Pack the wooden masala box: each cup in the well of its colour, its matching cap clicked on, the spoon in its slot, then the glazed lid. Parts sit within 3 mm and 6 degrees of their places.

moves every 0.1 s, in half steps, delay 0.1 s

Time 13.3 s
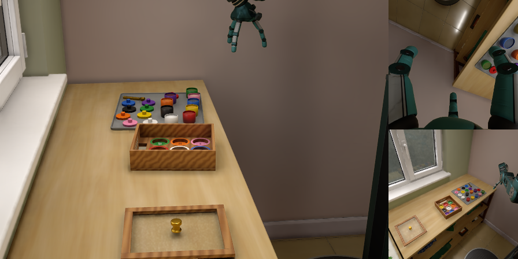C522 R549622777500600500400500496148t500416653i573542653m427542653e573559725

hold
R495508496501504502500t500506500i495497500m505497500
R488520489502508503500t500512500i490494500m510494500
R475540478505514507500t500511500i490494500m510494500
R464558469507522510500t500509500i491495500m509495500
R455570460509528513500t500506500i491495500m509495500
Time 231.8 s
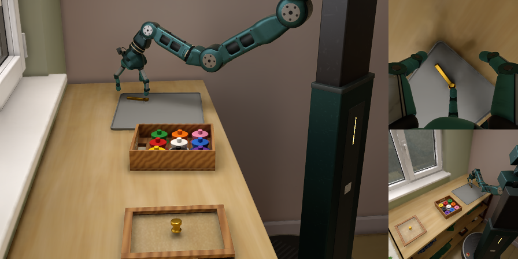C522 R444663776498597522597496522114t500435653i557533653m443533653e520626742

hold
hold
R508504494498502497500
R516508489497506492500
R524516486496508491500
R524522486496508491500
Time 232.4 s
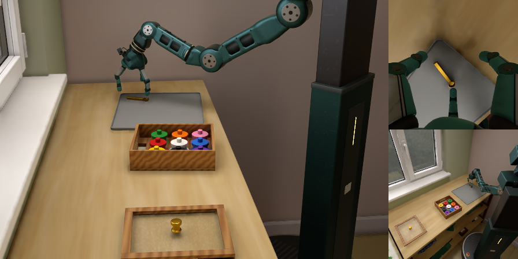C522 R446664774502598521598493520114t500435653i557533653m443533653e520627741

R518530490497506492500
R507530495
R502520499
hold
hold
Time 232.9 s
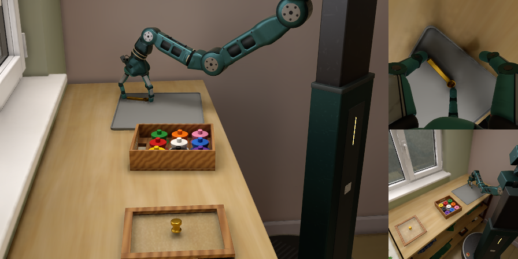C522 R449669773507598519598489517114t500435653i557533653m443533653e521629741

R498504501
Rt500506500i496498500m505497500
Rm509495500
Ri496498500
Ri496498500m505497500
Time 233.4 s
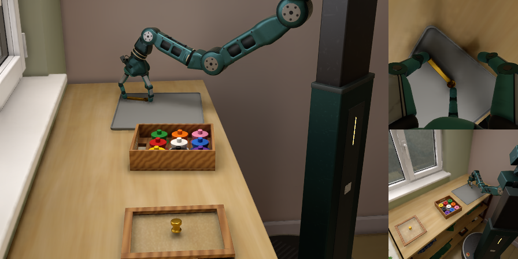C522 R449670773507598519598490517105t500439652i553531652m448530652e521629741

Ri496498500m504498500
Rt500498500i499500500m501499500
Rt500502500i496498500m506496500
Rt500506500i491495500m511494500
Rt500508500i489494500m513492500
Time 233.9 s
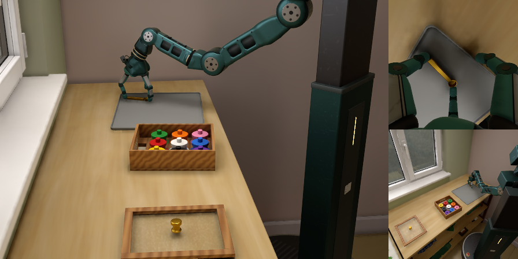C522 R449670773507598519598490516096t500440652i547527652m453527652e521629741

Rt500511500i488493499m512493499
Rt500510500i494496500m505497500
Rt500506500i500500499m499501500
Rt500496500i510506501m489506501
Rt500493500
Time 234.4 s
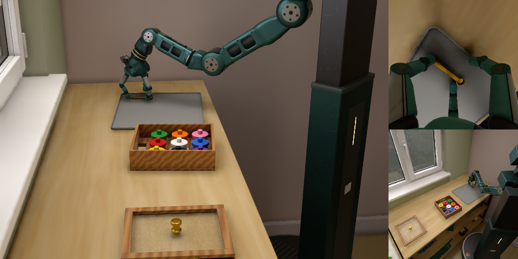C522 R449670773507598519598490517079t500450652i541523652m460523652e521629741

Rt500492500m492505500
Rt500497500i503502500m493504500
R500500500m493504500
hold
R499502498t500501500m495503500
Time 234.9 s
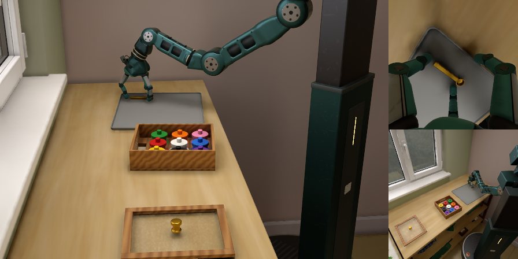C522 R449670773507598519598490517095t500443653i548528653m452528652e521629741

hold
hold
R500504497
hold
Rm497502501
hold
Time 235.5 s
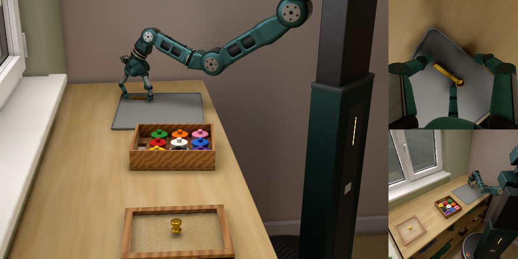C522 R449670773507598519598490517095t500444652i548528653m451528652e521629740

hold
R499500498t500496500i504502499m493504500
R500498500t500490500i509505500m487507500
R501498502503496500500t500490500i509505500m485508499
R502500503503494500500m488507499
R505500504500492500500
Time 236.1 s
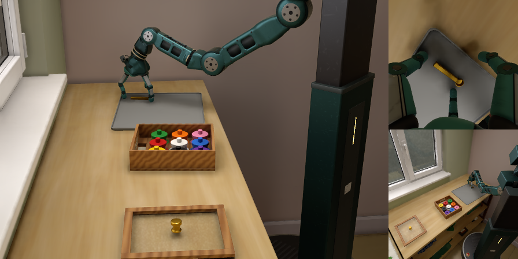C522 R449669773507598520598489519118t500434653i557533653m438536652e521629741

R505500504500490500500m497502499
R503500505501490502500m502499500
R503500505501490502500m506496500
R505500507500490500500m507496501
R505500507500490500500m507496501
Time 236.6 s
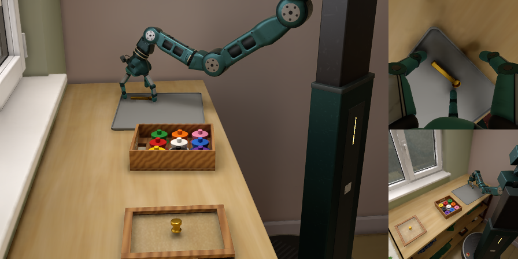C522 R450669774505598521596490527118t500434653i557533653m439535652e523630742

R503500505500490500500
R505500504500490500500
R505500504500492500500
R502500503500492500500m499500500
hold
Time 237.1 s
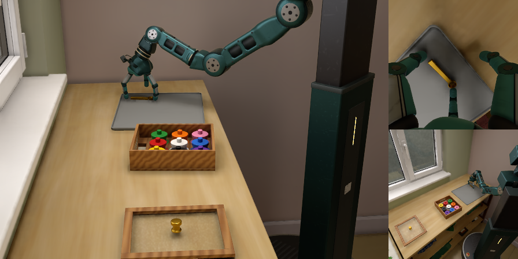C522 R451669775503598521593490535115t500434653i557533653m443533653e523630743

R501500502
hold
hold
R502504499500498500500
R504508499t500503500i498499500m502499500
R504508499500498500500t500509500i494496500m506496500
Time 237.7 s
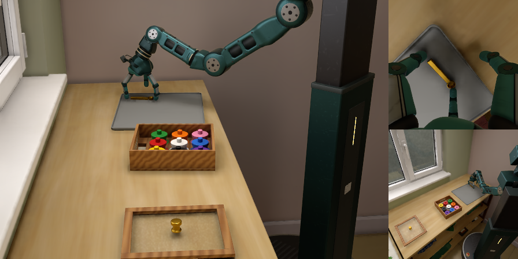C522 R452669775503598521592490537115t500434653i557533653m444533653e524631743

Rt500501500i499499500m501499500
Rt500504500i495497500m506496500
Rt500506500i491495500m511493500
Rt500509500i488493500m514492500
Rt500510500i490494500m514492500
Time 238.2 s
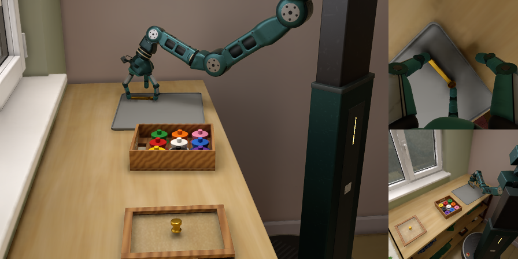C522 R452670775503598520592490537095t500443653i546527653m451528652e524631743

Rt500510499i491495499m512493499
R501504502t500509500i493496499
Rt500504500i498499500m501499501
Rt500500501i503502500m496502501
Rt500501500i505503500m495503501
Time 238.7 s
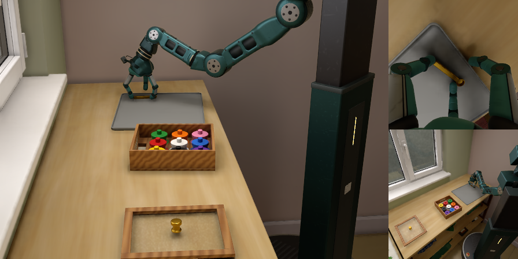C522 R452670775502598521592490537076t500450652i539522652m462522652e524631743

Rt500494500i509505500m489506500
Rt500492499m487507500
Rt500492500m487508500
Rt500496500m488507500
R500500500t500501500m489506500
